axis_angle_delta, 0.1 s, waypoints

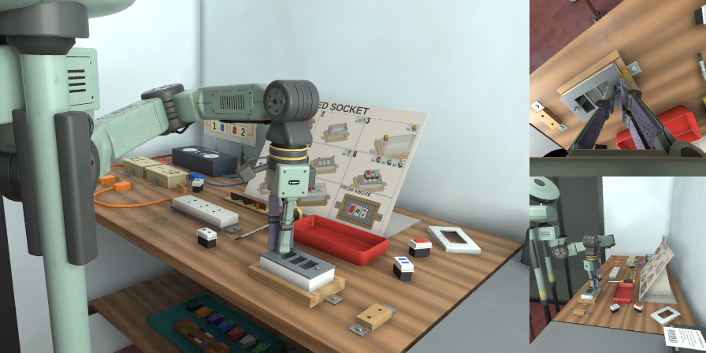R 433 -303 61, -1 0 -100, 82 57 0, 8. Base. Camera -281 -521 384, 91 33 -27, 35 -94 4

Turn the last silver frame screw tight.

position: -0.1 -0.1 0.0; rotation: 0.01 -0.01 -1.00 17.2; gripper: 0.5
base: 0.0 0.0 0.0
